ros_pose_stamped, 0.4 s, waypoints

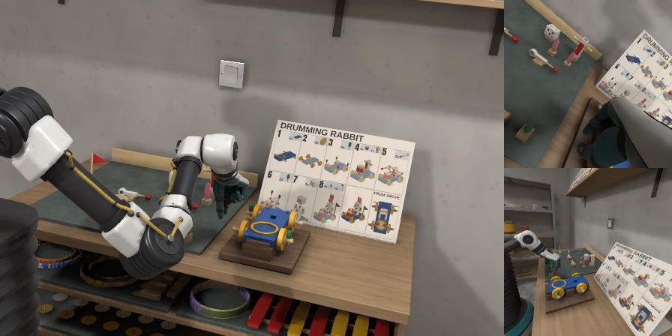R 507 -415 109, 1 1 -100, 100 1 1, 5, tips 15 33 125, 15 62 126, 6 43 74, -10 40 66, -22 40 59. Base. Camera -791 -831 690, 92 25 -32, 29 -95 9
pose: {position: {x: 0.5074, y: -0.4146, z: 0.1092}, orientation: {x: 0.705, y: 0.710, z: 0.006, w: 0.001}}
gripper: {position: 0.0046}
thumb: {thumb_x: 0.0149, thumb_y: 0.0329, thumb_z: 0.1245}
index: {index_x: 0.0153, index_y: 0.0615, index_z: 0.1264}
middle: {middle_x: 0.0065, middle_y: 0.0435, middle_z: 0.0737}
ring: {ring_x: -0.0099, ring_y: 0.0402, ring_z: 0.0656}
little: {little_x: -0.0217, little_y: 0.0397, little_z: 0.0586}
base: {forward: 0.0000, left: 0.0000, turn_left: 0.000}

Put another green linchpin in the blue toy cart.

pose: {position: {x: 0.4934, y: -0.3381, z: 0.0742}, orientation: {x: 0.704, y: 0.709, z: 0.017, w: 0.019}}
gripper: {position: 0.0106}
thumb: {thumb_x: 0.0149, thumb_y: 0.0291, thumb_z: 0.1245}
index: {index_x: 0.0151, index_y: 0.0648, index_z: 0.1248}
middle: {middle_x: 0.0065, middle_y: 0.0435, middle_z: 0.0742}
ring: {ring_x: -0.0097, ring_y: 0.0403, ring_z: 0.0662}
little: {little_x: -0.0207, little_y: 0.0387, little_z: 0.0598}
